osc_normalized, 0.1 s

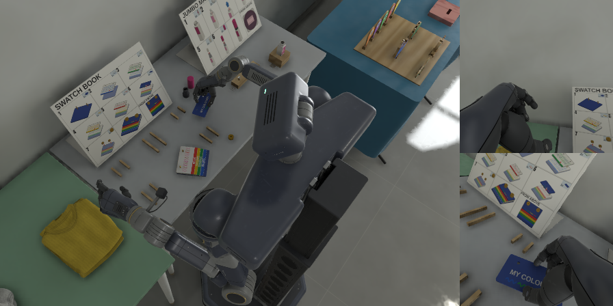R 546 -269 859, -11 32 -94, 94 34 1, 24, tips 16 19 125, 15 73 126, 6 45 65, -10 42 58, -22 41 52. L 441 280 1072, 75 -32 -58, -65 -51 -57, 38, tips 15 -10 124, 15 -83 126, 6 -44 74, -10 -40 66, -21 -39 59. Base. Camera -141 498 2226, 28 -41 -87, -77 -63 5

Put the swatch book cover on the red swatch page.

[-0.019, 0.048, 0.053, -0.002, 0.001, 0.014, 0.81, 0.000, 0.000, 0.000, 0.000, 0.000, 0.000, 0.000, 0.000, 0.000, 0.000, 0.000, 0.000, 0.000, 0.000, 0.000, 0.000, 0.000, 0.000, 0.000, 0.000, 0.000, 0.21, 0.000, 0.000, 0.000, 0.000, 0.000, 0.000, 0.000, 0.000, 0.000, 0.000, 0.000, 0.000, 0.000, 0.000, 0.000, 0.000, 0.000, 0.000]
